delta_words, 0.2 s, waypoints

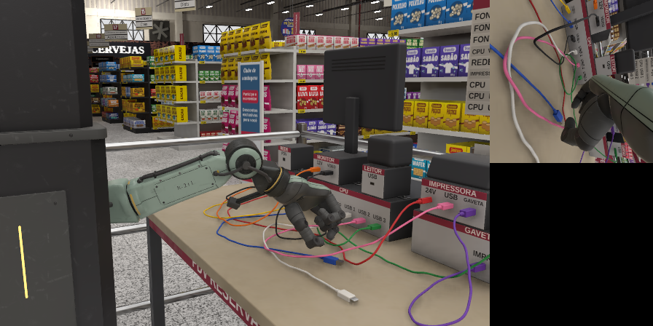R 175 339 908, 49 80 -35, 64 -6 77, 12, tips 22 34 129, 23 79 131, 8 52 89, -13 48 79. Base. Camera 382, 0 18 98, 100 1 0

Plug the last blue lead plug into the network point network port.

R right 4 down 11 near 4 tipnear 4 cw 1 tipright 4 open 1t500500500i500500500m500500500r500500500 B500500500
